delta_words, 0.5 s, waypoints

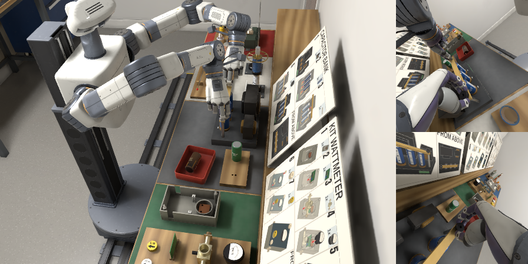R 33 841 952, 0 100 0, 14 0 -99, 16, tips 15 29 124, 25 59 126, 7 61 126, -10 43 56, -22 41 51. L 70 841 1152, 0 100 0, 25 0 97, 16, tips 16 -29 125, 24 -59 126, 7 -61 124, -10 -43 56, -22 -41 51. Base. Camera 986, -5 69 72, 100 7 0

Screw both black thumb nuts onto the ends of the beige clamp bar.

R away 1 ccw 3 open 7t500495500i500505500m500504500r500499500l500500500 L right 1 up 1 near 1 ccw 3 open 7t500505500i500496500m500496500r500501500l501500501 B500500500
